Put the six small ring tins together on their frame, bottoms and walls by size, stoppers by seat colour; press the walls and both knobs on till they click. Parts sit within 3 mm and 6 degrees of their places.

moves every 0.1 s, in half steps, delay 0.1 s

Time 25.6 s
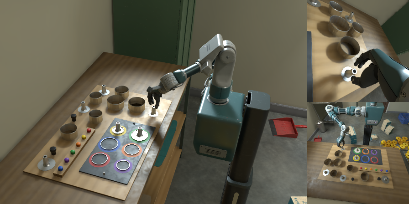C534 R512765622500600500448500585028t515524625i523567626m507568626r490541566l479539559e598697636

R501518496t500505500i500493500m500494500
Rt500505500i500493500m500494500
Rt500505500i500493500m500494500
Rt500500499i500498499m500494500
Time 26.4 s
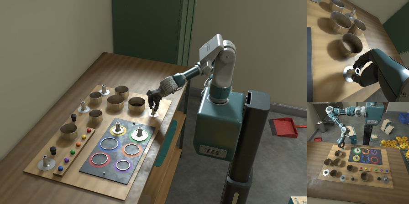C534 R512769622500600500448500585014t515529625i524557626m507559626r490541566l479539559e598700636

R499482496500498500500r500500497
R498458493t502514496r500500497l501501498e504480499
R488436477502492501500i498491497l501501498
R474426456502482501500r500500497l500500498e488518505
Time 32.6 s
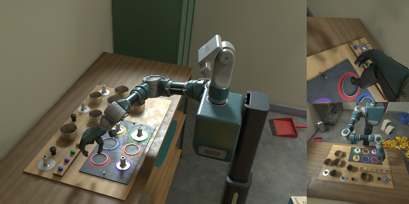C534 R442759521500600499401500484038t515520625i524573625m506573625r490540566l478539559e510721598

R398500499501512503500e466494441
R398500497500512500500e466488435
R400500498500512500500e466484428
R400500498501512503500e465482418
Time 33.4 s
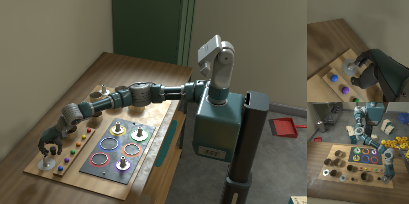C534 R399760520501600500400501501038t515520625i524573625m506573625r490540566l478539559e496712566

R462510500501506503500
R481510500
hold
R504500501
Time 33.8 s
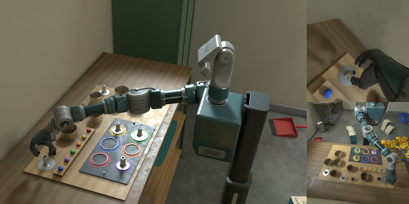C534 R391762520500600500400500505038t515520625i524573625m506573625r490540566l478539559e495708548

hold
hold
hold
hold
R506498500
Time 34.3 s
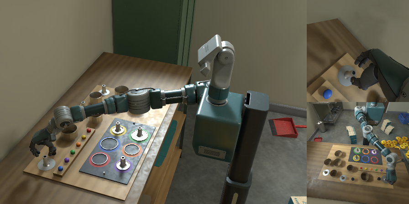C534 R391762520500600500400500505038t515520625i524573625m506573625r490540566l478539559e495708548

R508498501
hold
hold
R506498500
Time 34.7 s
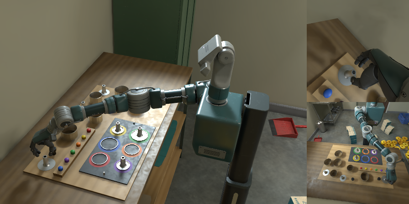C534 R392762520500600500400500505038t515520625i524573625m506573625r490540566l478539559e495708549

hold
R506506502t500506500i500496501m500495500
R503520503
R503530505t500506500i500495500m500495500
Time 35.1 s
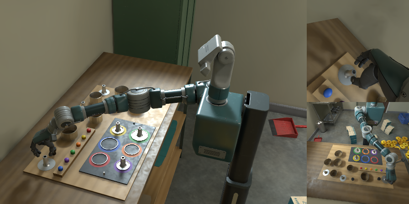C534 R392763521500600500400500505033t515523625i524572626m506571625r490540566l478539559e495709550

R506530502t500505500i500493500m500495500
R506522500t500505500i500493500m500495500
Rt500505500i500494500m500495500
Rt500505500i499493500m500495500
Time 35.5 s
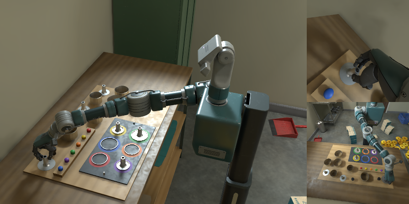C534 R392769521500600500400500505019t515530625i524564626m506564625r490540566l478539559e495711547

Rt500505500i500493500m500495500
Rt500501500i500498500m500495500
Rt500504499i499496499m500499500
Rt501509497i499494498m500498498r500500499
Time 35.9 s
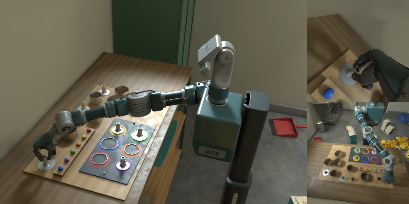C534 R392769521500600500400500505014t515531625i524560626m506560626r490540566l478539559e495712547

Rt501513497i499493498m500497498r500500497l501500497
R504488499t502511497
R504468499r500500497
R511450504i498493497r500500497l501501498
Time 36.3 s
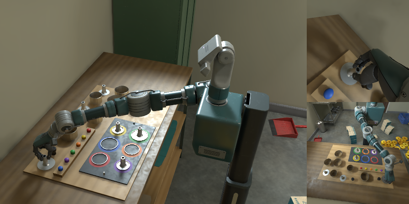C534 R392766521500600500400500505011t514534625i525560626m506560625r490540563l479539556e495710548

R529446514m500496498l501501498
R543450522t502510497i498492497r500500497l500500498
R561468532t502512496m500495498r500500497l500500498
R578486538t503513496l500500498
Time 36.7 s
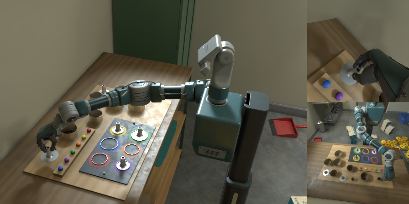C534 R398757524499600500400499505011t514533625i525559626m506560625r490540560l479540554e495708563

R591498544t503514496i498491498r500501498l500501498
R596500547i498491497
R598500548t502513496r500501499l500501499
R598502548m500494498r499501499l500501499
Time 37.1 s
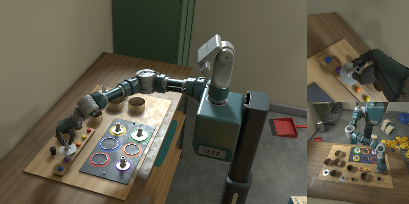C534 R417756535499600500400499505011t515534624i525560626m506560625r490541558l479541552e502709588

R598502548
R596502547
R597502546t503513496r500501499
R597504546e569510568
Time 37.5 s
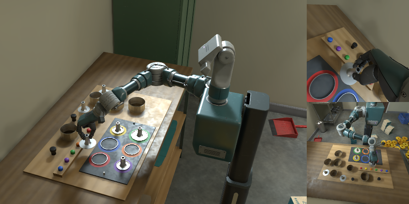C534 R438757545499600500400499505011t514534624i525559626m506560625r490541557l478542551e514709607

R591510544
R580516538
R559526527
R531532514t502511497m500496498r500501499
